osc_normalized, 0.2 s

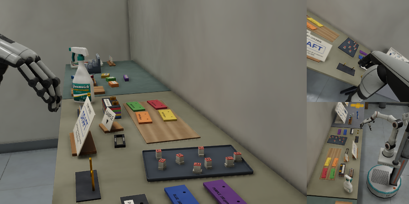R 464 -254 243, 0 0 -100, 100 0 0, 136, tips 21 -16 175, 30 148 177, 6 149 178, -18 150 173, -40 147 146. Base. Camera 761 -1139 464, 4 97 -25, 100 -4 -3

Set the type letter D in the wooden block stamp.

[-0.012, 0.002, 0.008, 0.000, 0.000, 0.000, -1.00, 0.000, 0.000, 0.000, 0.000, 0.000, 0.000, 0.000, 0.000, 0.000, 0.000, 0.000, 0.000, 0.000, 0.000, 0.000, 0.137, -0.013, 0.000]
